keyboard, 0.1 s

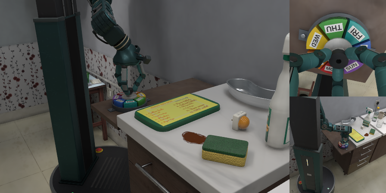R -70 364 990, -1 100 0, -95 -1 -32, 24, tips 0 -19 152, 19 11 152, -18 10 152. Base. Camera 391, -1 37 93, 100 4 0

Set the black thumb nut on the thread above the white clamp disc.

> d1 e13 x15 middle 0 1 0
